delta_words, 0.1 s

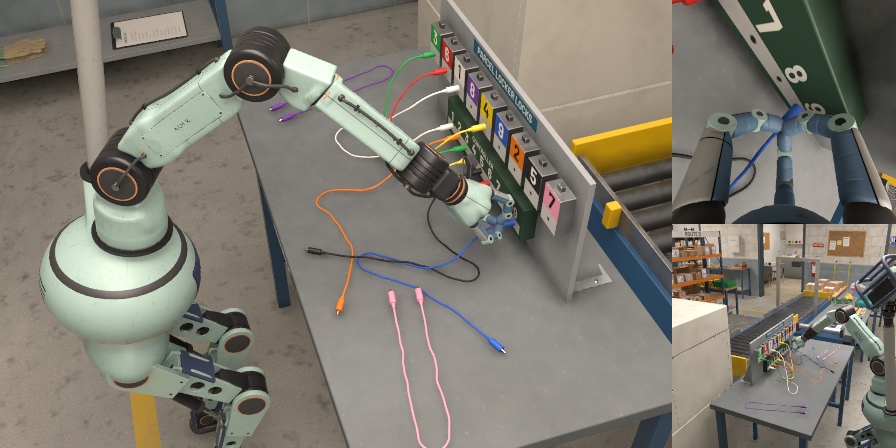R 263 1172 1183, 64 75 14, 56 -33 -76, 1, tips 0 -10 133, 5 3 130, -8 6 133. Base. Camera 2088, -4 70 72, 100 6 0

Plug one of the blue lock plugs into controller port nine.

R left 3 up 5 tipaway 0 open 14t500493500i509505503m494502499
